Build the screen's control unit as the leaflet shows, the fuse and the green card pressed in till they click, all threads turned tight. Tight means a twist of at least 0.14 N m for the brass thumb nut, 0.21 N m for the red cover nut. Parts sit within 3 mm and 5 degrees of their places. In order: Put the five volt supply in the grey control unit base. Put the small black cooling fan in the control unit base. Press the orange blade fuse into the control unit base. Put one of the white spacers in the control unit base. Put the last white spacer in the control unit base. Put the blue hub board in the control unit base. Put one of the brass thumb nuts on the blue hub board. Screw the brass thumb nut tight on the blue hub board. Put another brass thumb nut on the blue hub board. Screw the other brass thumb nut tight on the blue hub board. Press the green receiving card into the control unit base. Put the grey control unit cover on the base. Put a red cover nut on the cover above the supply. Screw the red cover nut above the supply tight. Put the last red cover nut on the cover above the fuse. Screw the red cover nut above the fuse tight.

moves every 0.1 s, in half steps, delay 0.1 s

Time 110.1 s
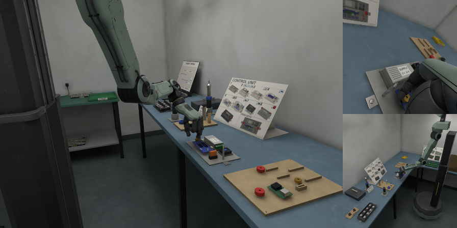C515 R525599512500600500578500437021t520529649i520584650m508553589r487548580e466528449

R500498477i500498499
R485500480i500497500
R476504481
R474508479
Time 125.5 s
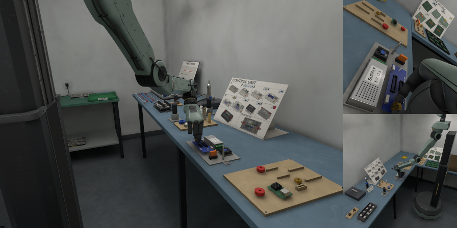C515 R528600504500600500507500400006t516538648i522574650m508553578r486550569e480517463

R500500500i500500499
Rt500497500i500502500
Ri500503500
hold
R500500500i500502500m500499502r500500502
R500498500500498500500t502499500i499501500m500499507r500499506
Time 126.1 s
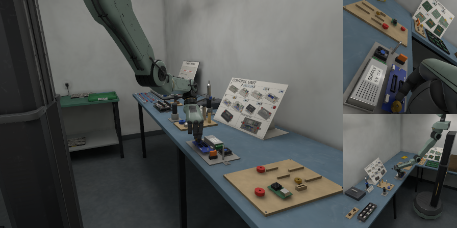C515 R528600504500600500507500400011t516535648i522577650m508553578r486550569e480517463

R500490500500488500500i499501500m500500507r500499507
R500478500500476500500t502499501m499500508r500499507
R500466500500462500500i499501500m500500503
R499458498500454500500m500500503r500500503
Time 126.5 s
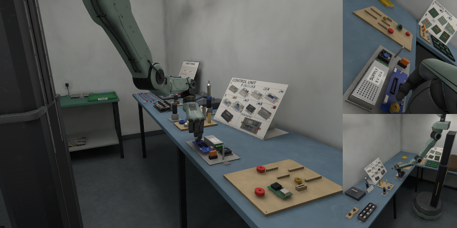C515 R528597504500600500520500402012t518534648i521579650m508552586r487549577e478519461

R499462498500456500500t501500500m500501502
R499470498499464498500
R500484500499480498500m500501502
Rm500500501
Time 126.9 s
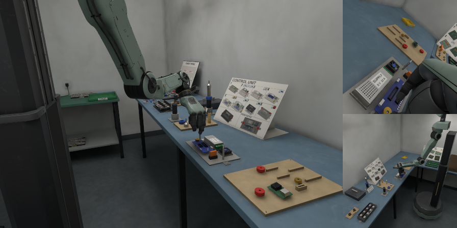C515 R528589503500600500548500412013t519534649i521579650m508553589r487549579e471526452

hold
hold
R514500480500498500500t500498500i499501500
R532500459500496500500t500496500i499503500
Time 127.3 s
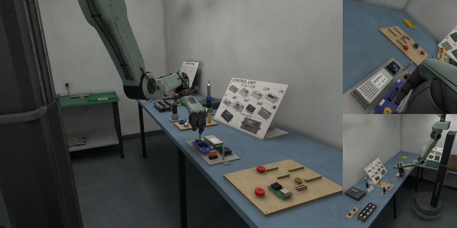C515 R528589503500600500548500413013t519533649i521579650m508552589r487549579e471526452

R549500439500494500500
R559500425500492500500
R562502417500492500500i500501500
R566502414499492498500
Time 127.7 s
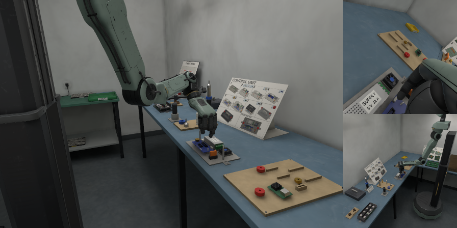C515 R539589489499600500553500415018t519530649i520582650m508552589r487549579e471530443

R566502414499490498500
R566502416499490498500
R566502416499492498500
R568500415499492498500
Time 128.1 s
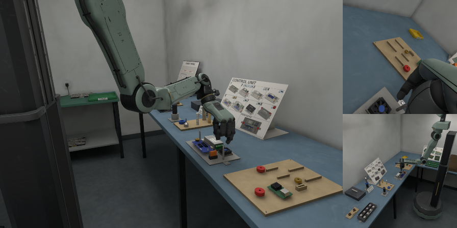C515 R554590471499600500559501419018t519530649i520582650m508552589r487549579e472533433

R566502414499492498500
R566502414499492498500
R566502414499490498500
R568500415499490498500
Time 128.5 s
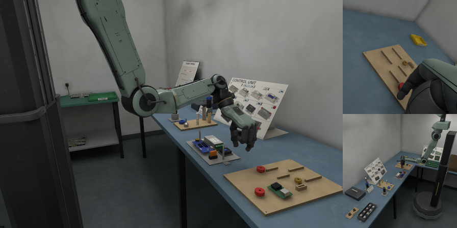C515 R568590452499600500564501423018t519530649i520582650m508552589r487549579e474534426

R568500415499492498500
R568502415499492496500
R568502415499492496500
R566500416499492498500
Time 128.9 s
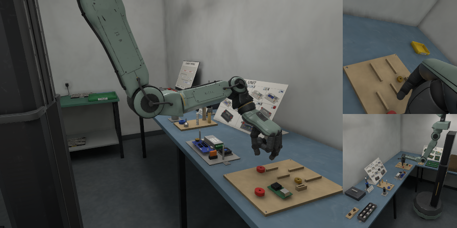C515 R583591433499600500569501428018t519530649i520582650m508552589r487549579e478533421

R563500419499492498500
R559500425499492498500
R547502439499494498500
R536500458499496498500
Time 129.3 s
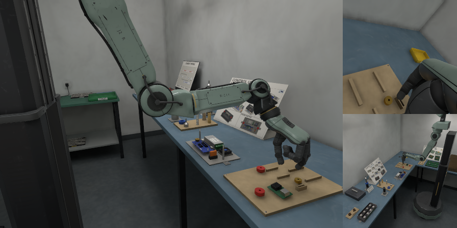C515 R597591414499600500574501432018t519530649i520582650m508552589r487549579e488530416

R518500479499498498500
R506498494
hold
hold
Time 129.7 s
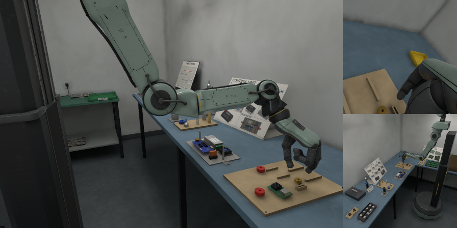C515 R599591411499600500574500433018t519530649i520582650m508552589r487549579e489530415

R501520504
R504538507
R507542508
R506540506
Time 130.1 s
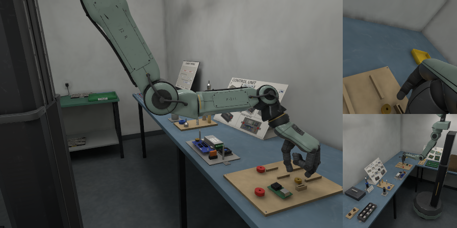C515 R600596412499600500574500433018t519530649i520582650m508552589r487549579e490530416

R504536505
R504526505
R503514501
hold
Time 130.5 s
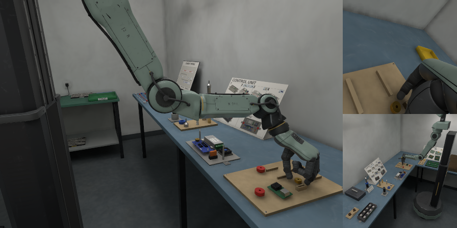C515 R601603413499600500574500433018t519530649i520582650m508552589r487549579e493528416

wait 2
Rt500504500i500496500
Rt500505500i500495500
Rt500505500i500494500
Rt500504500i501494500
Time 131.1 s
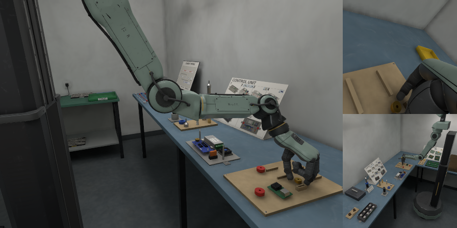C515 R601603413500600500574500433013t519533649i520579650m508552589r487549579e493528416

Rt500504500i501494500
Rt500504500i501494500
Rt501500500i500498500
Rt501504499i501494498m500500499r500500499
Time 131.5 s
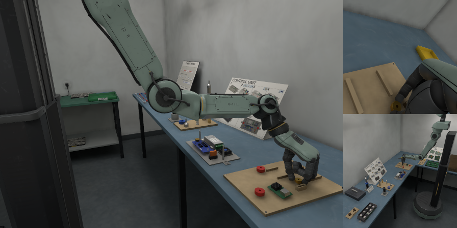C515 R601603413500600500574500433008t519536649i521574651m508552589r487549579e493528416

Rt501509497i502489496m500500496r500500496
Rt501513496i502487495
Rm500500496r500500496
Rt500513497i501489497m500500496r500500497
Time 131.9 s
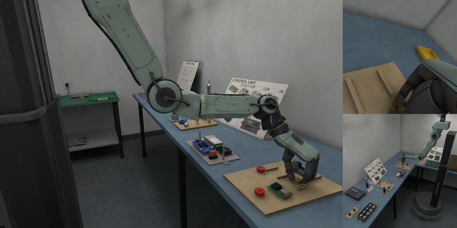C515 R601603413500600500574500433006t520537648i522572650m508553586r487549576e493528416

Rm500500496r500500497
Rm500500496r500501497
Ri502488496m500500496r500501497
R500492500
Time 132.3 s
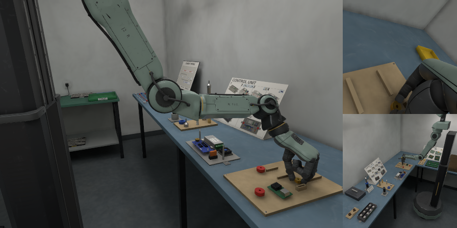C515 R601603413500600500574500433006t520538648i521572650m508553582r487549572e493528416

R500476500m500500497r500501497
R492466507499498498500m500501497r500501497
R481468519500494500500
R464474536500492500500
